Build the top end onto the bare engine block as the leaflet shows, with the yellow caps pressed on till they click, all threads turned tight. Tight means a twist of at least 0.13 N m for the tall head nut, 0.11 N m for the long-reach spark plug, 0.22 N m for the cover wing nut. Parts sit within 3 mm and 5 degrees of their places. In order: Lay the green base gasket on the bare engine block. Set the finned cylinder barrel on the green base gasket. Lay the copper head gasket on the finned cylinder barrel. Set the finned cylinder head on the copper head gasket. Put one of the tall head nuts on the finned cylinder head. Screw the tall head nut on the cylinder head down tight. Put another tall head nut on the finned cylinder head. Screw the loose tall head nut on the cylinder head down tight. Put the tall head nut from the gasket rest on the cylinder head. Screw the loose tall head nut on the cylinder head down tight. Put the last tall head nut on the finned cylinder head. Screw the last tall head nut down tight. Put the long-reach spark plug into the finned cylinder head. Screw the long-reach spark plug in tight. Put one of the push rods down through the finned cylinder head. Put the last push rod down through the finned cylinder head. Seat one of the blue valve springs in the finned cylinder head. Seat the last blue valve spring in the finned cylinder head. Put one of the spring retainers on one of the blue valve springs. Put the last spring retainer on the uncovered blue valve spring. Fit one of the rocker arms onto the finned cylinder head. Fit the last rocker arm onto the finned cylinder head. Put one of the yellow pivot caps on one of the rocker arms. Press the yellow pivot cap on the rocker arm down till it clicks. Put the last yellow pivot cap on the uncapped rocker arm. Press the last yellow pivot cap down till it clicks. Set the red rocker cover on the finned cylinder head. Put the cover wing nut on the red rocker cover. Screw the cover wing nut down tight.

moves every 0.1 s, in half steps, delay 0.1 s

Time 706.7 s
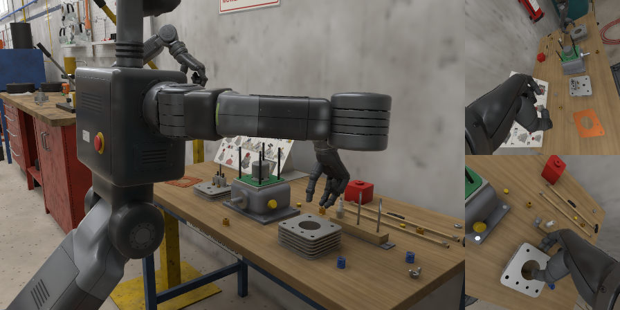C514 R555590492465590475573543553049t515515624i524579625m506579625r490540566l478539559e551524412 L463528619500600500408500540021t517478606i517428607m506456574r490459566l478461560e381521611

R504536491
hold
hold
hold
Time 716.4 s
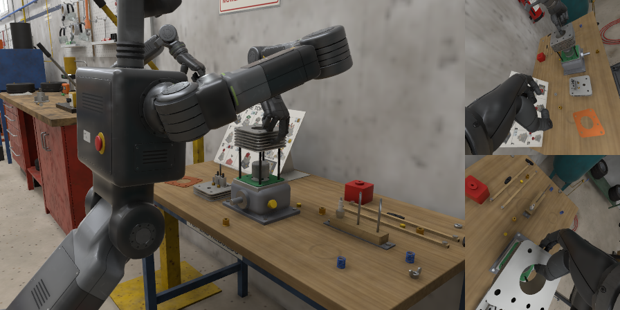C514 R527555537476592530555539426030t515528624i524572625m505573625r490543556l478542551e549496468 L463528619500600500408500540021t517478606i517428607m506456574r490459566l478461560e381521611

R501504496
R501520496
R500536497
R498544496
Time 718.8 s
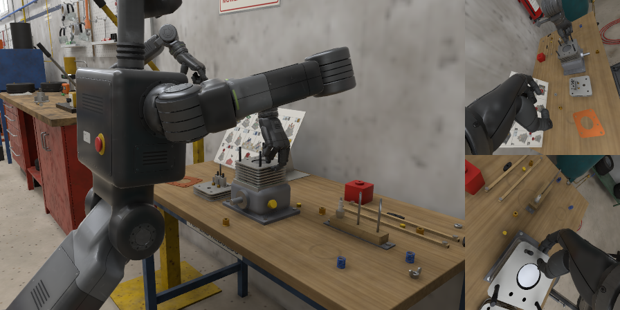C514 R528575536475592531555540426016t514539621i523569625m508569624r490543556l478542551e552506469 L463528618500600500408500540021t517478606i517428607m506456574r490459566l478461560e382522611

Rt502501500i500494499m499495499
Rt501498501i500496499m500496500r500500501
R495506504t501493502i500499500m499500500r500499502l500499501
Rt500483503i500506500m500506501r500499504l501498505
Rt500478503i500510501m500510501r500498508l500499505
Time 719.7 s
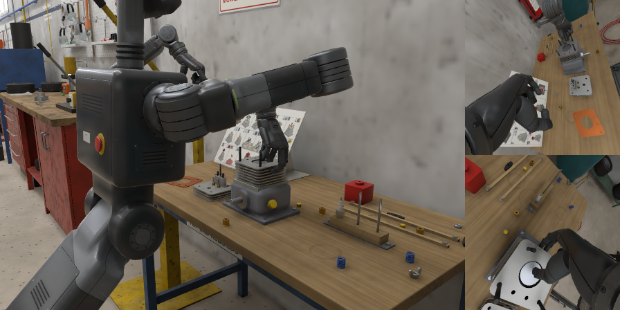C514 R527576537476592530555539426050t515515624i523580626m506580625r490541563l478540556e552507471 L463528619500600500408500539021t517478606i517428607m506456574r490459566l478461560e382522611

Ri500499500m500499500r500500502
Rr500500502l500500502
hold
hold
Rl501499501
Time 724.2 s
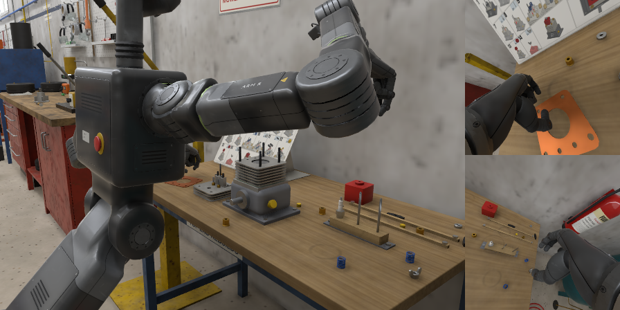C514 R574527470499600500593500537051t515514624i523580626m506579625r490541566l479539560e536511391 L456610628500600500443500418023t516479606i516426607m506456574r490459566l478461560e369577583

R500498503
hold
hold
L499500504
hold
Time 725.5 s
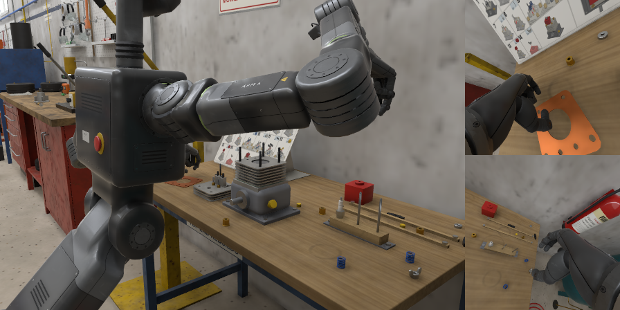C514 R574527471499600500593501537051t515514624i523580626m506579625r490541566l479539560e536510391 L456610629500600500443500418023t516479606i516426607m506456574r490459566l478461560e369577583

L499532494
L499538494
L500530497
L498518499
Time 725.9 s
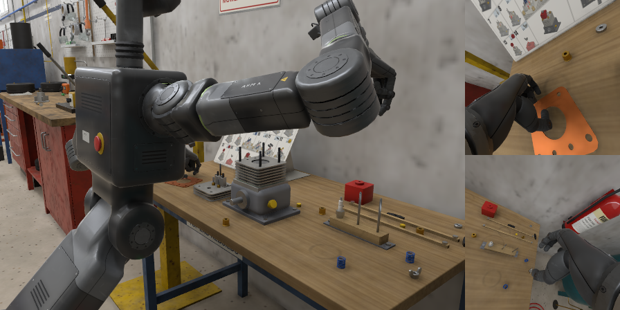C514 R574527471499600500593501537051t515514624i523580626m506579625r490541566l479539560e536510391 L456617628500600500443500418023t516479606i516426607m506456574r490459566l478461560e369579580

hold
L500502500
Lt501497501i500502501
Lt501495501i500504501
Lt501496500
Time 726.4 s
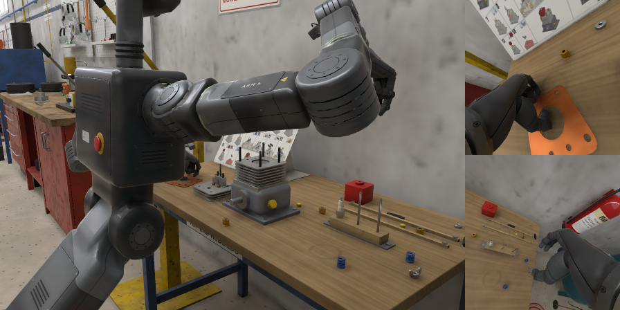C514 R574527470499600500593500537051t515514624i523580626m506579625r490541566l479539560e536510391 L456617628500600500443500418022t516479606i517427607m506456574r490459566l478461560e369579580

Lt500497500i500505501
Li500505500
Lt500499500i500505500
Lt501498500i501505500
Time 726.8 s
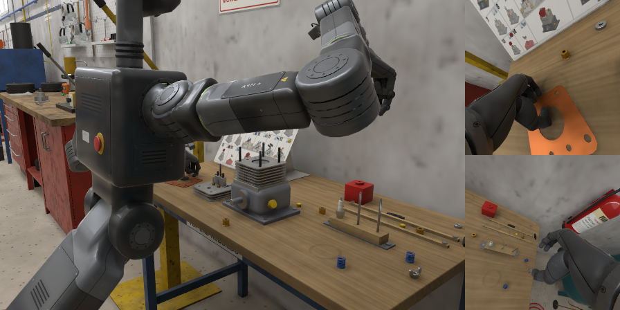C514 R574527471499600500593501537051t515514624i523580626m506579625r490541566l479539560e536510391 L456617628500600500443500418015t517474607i517432608m506456574r490459566l478461560e369579580

Lt501497500i500500501
Lt500501500i500500501
Lt500492496i501509496m500500498r500500499l501500498
Lt501483492i503517491m500500497r500500497l501500497
Lt503476488i505523486m500500497
Lm500500497r500500497l501500497
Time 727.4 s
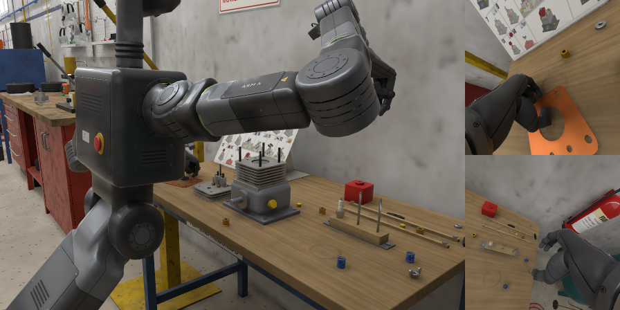C514 R574527470499600500593501537051t515514624i523580626m506579625r490541566l479539560e536510391 L456617628500600500443500418013t517473606i517434607m506456572r490459564l479461558e369579580

Lt503475487i505524486m500500497r500500497
Lm500500497l501500498
Lm500500497r500500497l500500498
hold
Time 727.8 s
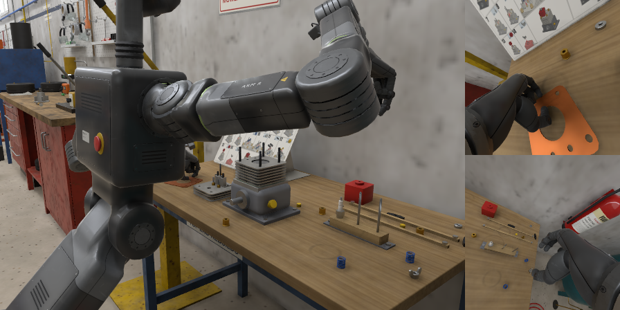C514 R574527470499600500593500537051t515514624i523580626m506579625r490541566l479539560e536510391 L456617628500600500443500418013t518473607i518435608m506456569r490460561l479461555e369579580

Li505524485m500500497r500499497l500500498
L500500500
L499494502m500500497r500499498l500499498
L499486502
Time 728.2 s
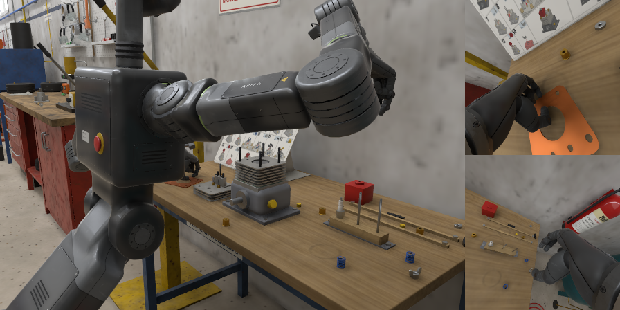C514 R574527470499600500593501537051t515514624i523580626m506579625r490541566l479539560e536510391 L456617628500600500443500418012t518473607i517435608m506456566r490459558l479461553e369579580

L500478503
L502474501t502474485m500499499r500499499l500499499
L503474500
L508462489500506500500
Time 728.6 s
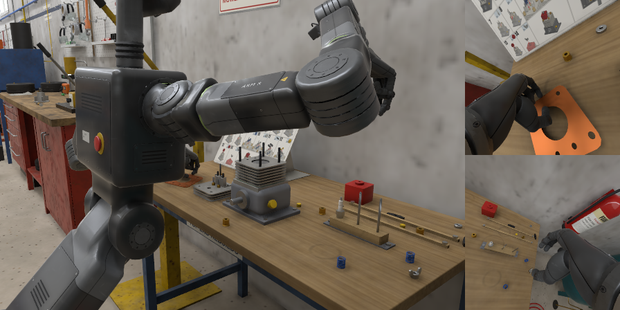C514 R574527471499600500593501537051t515514624i523580626m506579625r490541566l479539560e536510391 L456614628500600500443500418013t519474609i518436608m506456564r490459557l478460552e369578581

L522440474500518500500t501473483r499499499l500499500
L535430456498528499500
L544438445498534499500
L548448439500538500500
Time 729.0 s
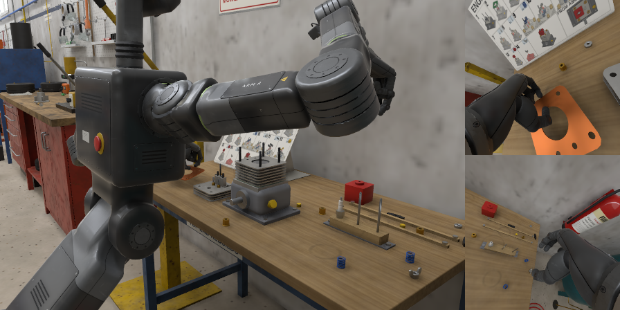C514 R574527471500600500593500537051t515514624i523580626m506579625r490541566l479539560e536510391 L460604623500600500435500424013t519474609i518436608m506455563r490457556l478458551e370575586

L551452438500540500500
L550452440500540500500t501473482i505522487
L548452439497540500500
L550454437497540500500
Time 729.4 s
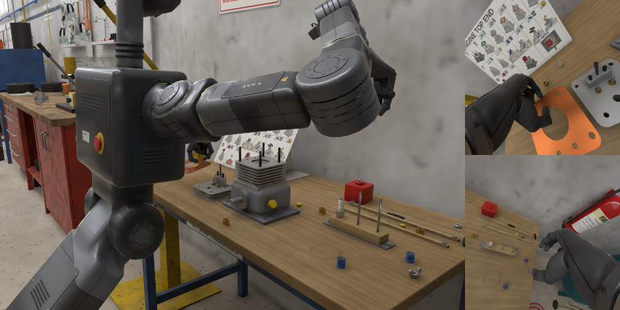C514 R574527471499600500593501537051t515514624i523580626m506579625r490541566l479539560e536510391 L471592609500600501415500447013t519474609i518437607m506455563r489457556l478458551e378572593

L550454437498540499500
L550452437500540500500
L550452437500538500500
L548452439498538499500
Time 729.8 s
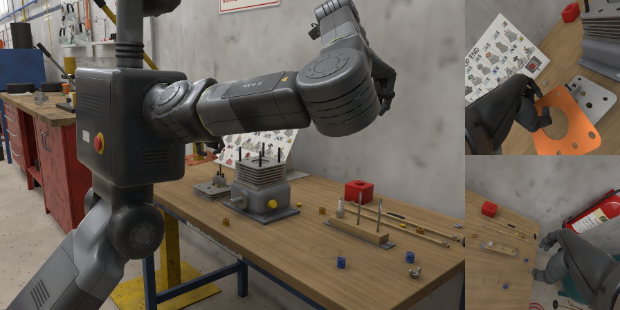C514 R574527471499600500593501537051t515514624i523580626m506579625r490541566l479539560e536510391 L480584598500600500405500470013t519474609i518436607m506455563r489457556l478458551e387571598

L548454439498540499500
L548454439500540500500
L550452437500540500500
L548452439500538500500
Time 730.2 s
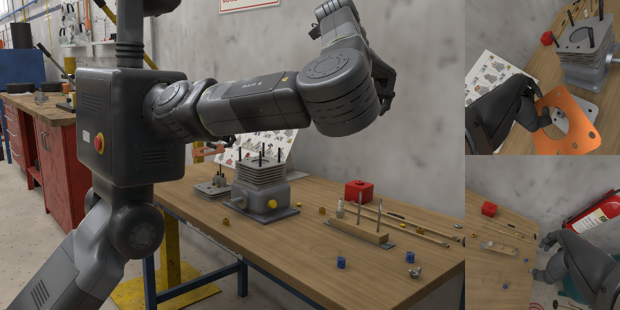C514 R574527471499600500593501537051t515514624i523580626m506579625r490541566l479539560e536510391 L490575585500600501400500497013t519474609i518436607m506455563r489457556l478458551e404571601

L548452439498538499500t500473481i504521488
L550456437497540500500
L550458437499540502500e596486489
L551464436500540500500
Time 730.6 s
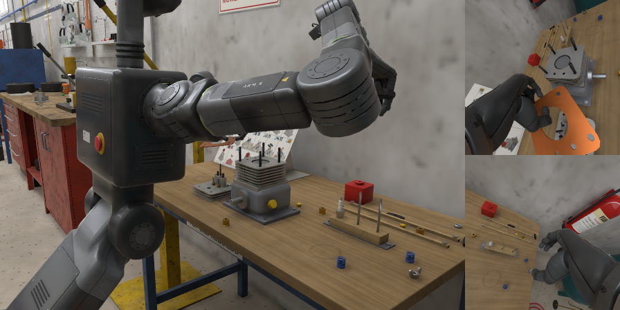C514 R574527471499600500593501537051t515514624i523580626m506579625r490541566l479539560e536510391 L500566572500600500403500525012t518473609i519436608m506455563r489457556l478458551e423568602

L552470434498538499500i503523486
L550478433498538499500
L550482433500538500500
L552486431501538498500
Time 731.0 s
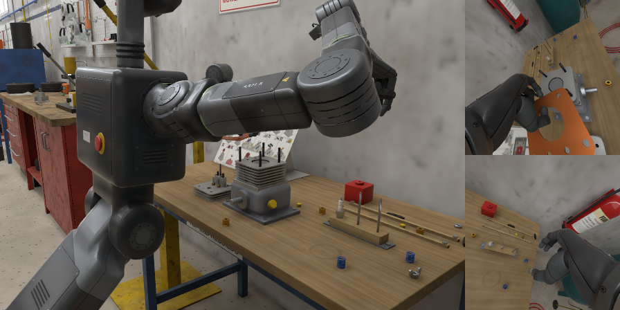C514 R574527471499600500593501537051t515514624i523580626m506579625r490541566l479539560e536510391 L513560557500600500415500553012t516472609i518435610m506455563r489457556l478458551e445563596

L556488429500538497500
L552494431498538499500e565478466
L547500438500534500500e551466478
L534512455500526500500e528466496
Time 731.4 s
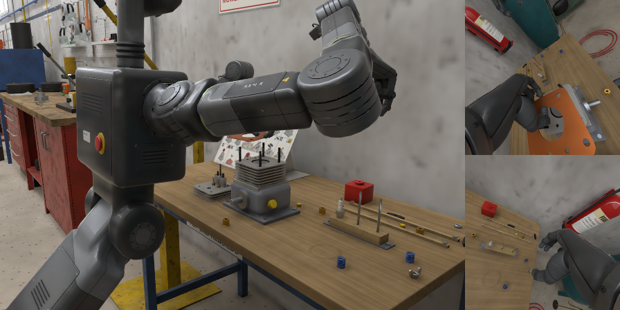C514 R574528471499600500593501537051t515514624i523580626m506579625r490541566l479539560e536510391 L523558544500600500431500572012t516472609i518435610m506455563r489457556l478458551e456560591

L518526476498514499500e504484505
L503530492
hold
L497502500501500498500
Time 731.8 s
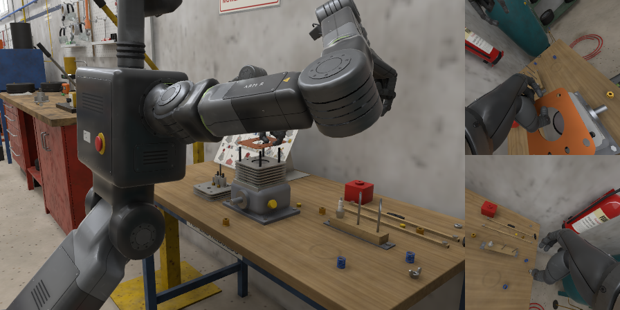C514 R574527471499600500593501537051t515514624i523580626m506579625r490541566l479539560e536510391 L528563538500600500440500580012t516472609i518435610m506455563r489457556l478458551e459556590

hold
hold
Lt504475482i504524484
hold
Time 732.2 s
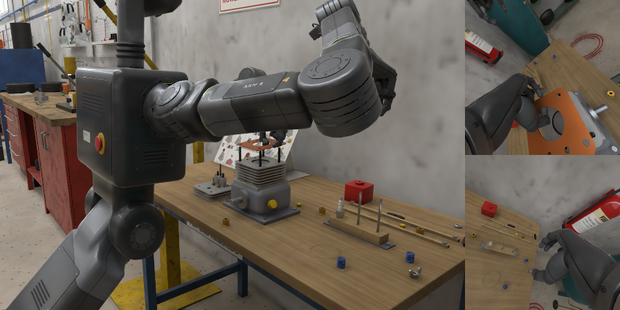C514 R574527471499600500593501537051t515514624i523580626m506579625r490541566l479539560e536510391 L528564538500600500440500580012t516472609i518435610m506455563r489457556l478458551e459556590

L494496501
hold
L494496501
hold
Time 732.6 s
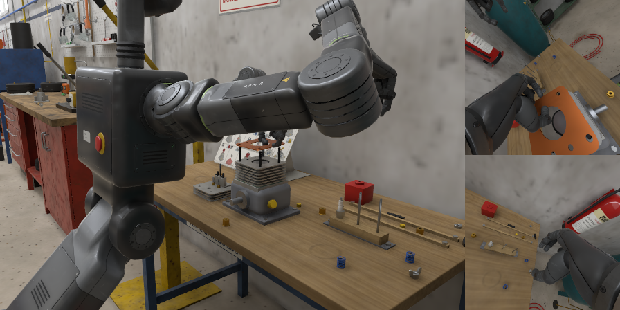C514 R574527471499600500593501537051t515514624i523580626m506579625r490541566l479539560e536510391 L528563538500600500440500580012t518472609i519435610m506455563r489457556l478458551e459556591

hold
L497498500
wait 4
L500502500498502506500
L503506500496502509500
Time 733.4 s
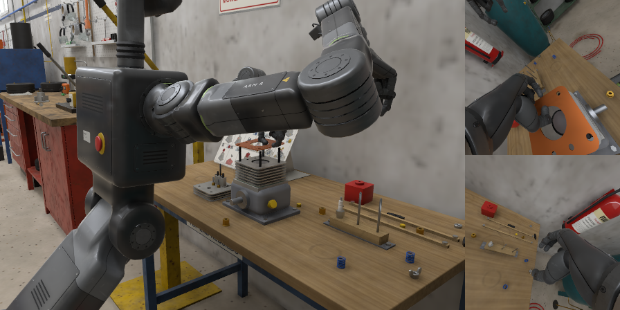C514 R574527471499600500593501537051t515514624i523580626m506579625r490541566l479539560e536510391 L527563538500600500440500580012t518472608i519435610m506455563r489457556l478458551e458556591

L503504500497502508500
L498500499498502503500
hold
hold
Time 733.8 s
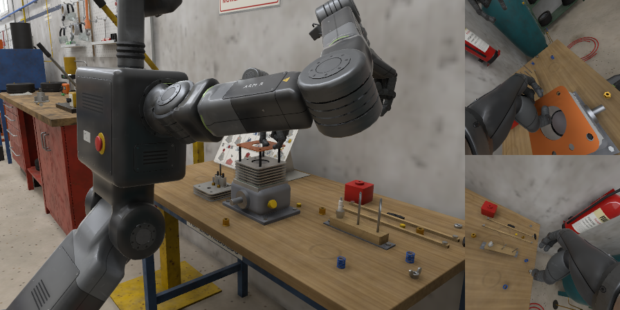C514 R574527471499600500593501537051t515514624i523580626m506579625r490541566l479539560e536510391 L528565537495600498442499581012t518472608i519435610m506455563r489457556l478458551e460556590

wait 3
L497498500
L497500500
hold
L497502500
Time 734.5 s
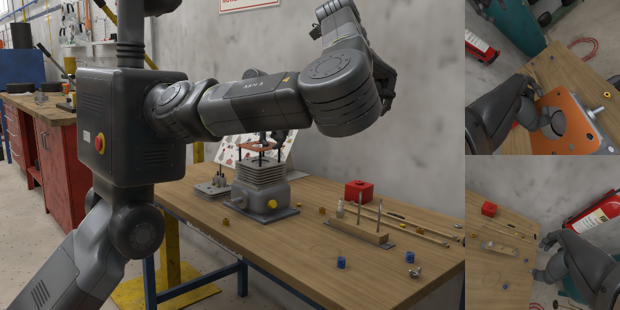C514 R574527471499600500593501537051t515514624i523580626m506579625r490541566l479539560e536510391 L528565537496600498442499581012t518472608i519435610m506455563r489457556l478458551e460557590

hold
L497502500
hold
L497500500
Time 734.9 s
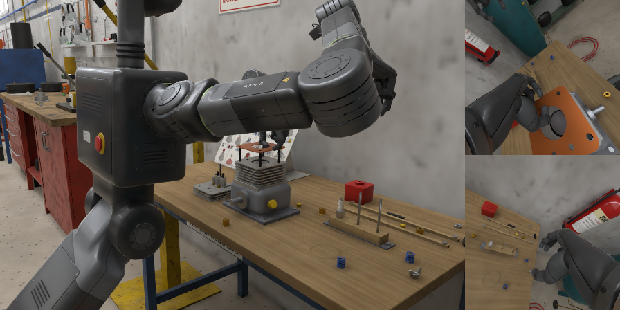C514 R574527471499600500593501537051t515514624i523580626m506579625r490541566l479539560e536510391 L528566537496600498442499581012t518472608i519435610m506455563r489457556l478458551e459557590

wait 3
L497500500
L497504500
hold
hold
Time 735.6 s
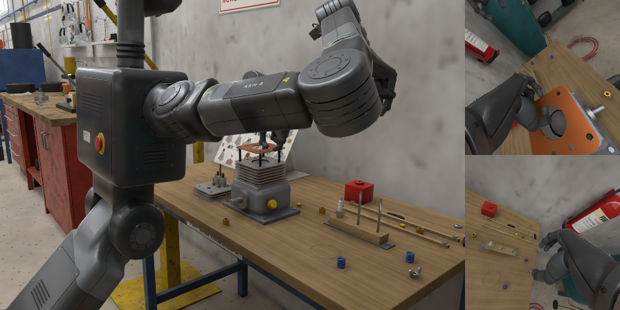C514 R574527471499600500593501537051t515514624i523580626m506579625r490541566l479539560e536510391 L528567537496600498442499581012t518472608i519435610m506455563r489457556l478458551e459558590

hold
Lt501486493i502514493
Lt500499500i500501500
Lt500501500i500499500
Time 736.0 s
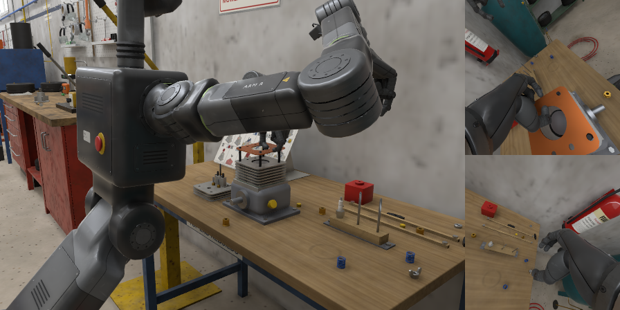C514 R574527471499600500593501537051t515514624i523580626m506579625r490541566l479539560e536510391 L528567537496600498442499581012t519472609i519435610m506455563r489457556l478458551e459558590

Lt499502500i499498500
Lt500503500i500497500
Lt499506499i499494499m500501504r500501502l500501501
Li499494498m500500506r500502506l501502505
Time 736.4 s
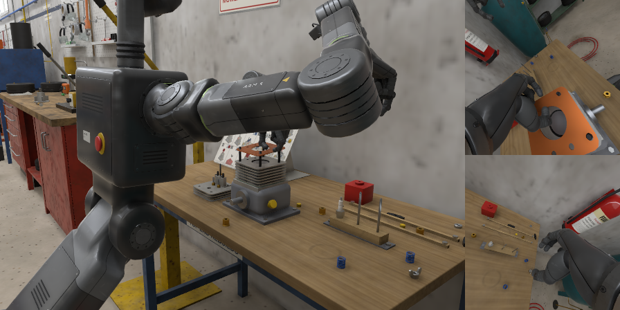C514 R574527471499600500593501537051t515514624i523580626m506579625r490541566l479539560e536510391 L528567537496600498442499581016t518474609i519432610m506455563r489457556l478458551e459558590

Lt499503498m500500506r500501505l501501503
Lt499501499i499499499m500500506r500501503l501501505
Lm500501505r500500502l501501504
Lm500501504
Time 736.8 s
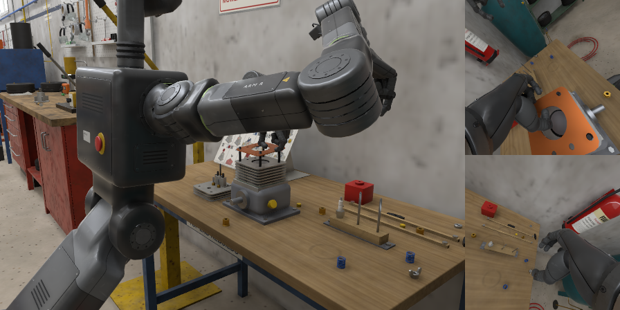C514 R574527471499600500593501537051t515514624i523580626m506579625r490541566l479539560e536510391 L528567537495600498442499581022t517478607i517428608m506456571r490459561l478460556e459558590

Lr500500502
Lr500500502l500500501
Lr500500502l500500501
Lr500500502
L497496500t499503500i499497500
L497488500t498508503i498492503
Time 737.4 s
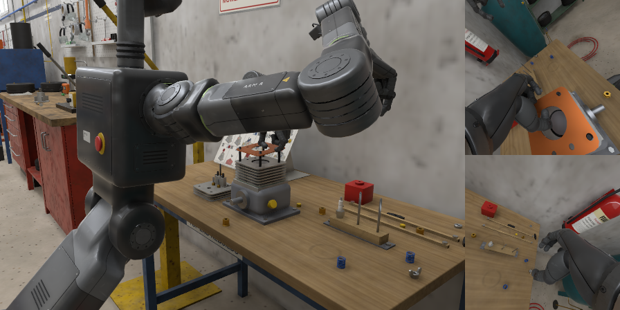C514 R574527471499600500593501537051t515514624i523580626m506579625r490541566l479539560e536510391 L528567537495600498442499581021t517479607i517428608m506457574r490459565l478461559e459558589

L497478500t498513510i498487511r500500501
L495474504t499514515i499487515
L490478507t500508512
L485482514501500498500i500497505
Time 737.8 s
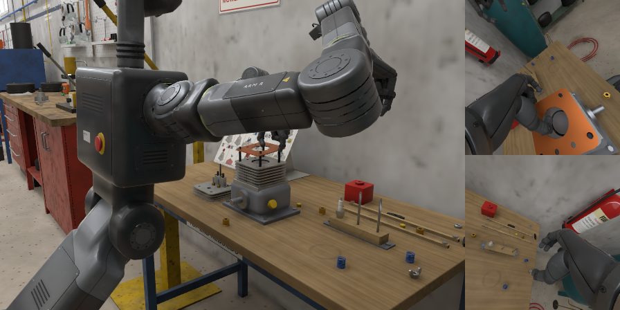C514 R574527471499600500593501537051t515514624i523580626m506579625r490541566l479539560e536510391 L528563538496600498442499581044t515493620i515412621m506457574r490459566l478461559e460556590

L482486517
L481488518501498496500t500501501
L481490518
L481492518502500497500t500502500
